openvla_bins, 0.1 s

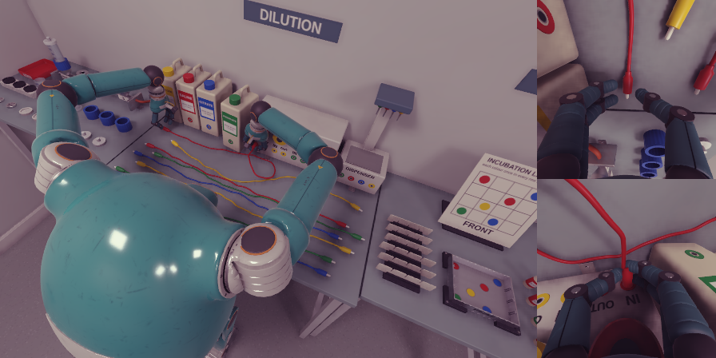R -61 -132 1065, -16 37 91, -88 -46 4, 4, tips 0 -13 144, 12 4 144, -12 13 146. L -451 -241 1126, -16 55 82, -46 69 -55, 23, tips 0 21 145, 12 -20 147, -12 -19 146. Base. Camera 784, 8 -64 -76

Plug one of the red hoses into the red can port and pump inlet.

128 128 128 128 128 128 0 128 128 128 128 128 128 128 128 128 128 131 131 128 128 128 48 128 128 128 128 128 128 128 128 128 128 128 128
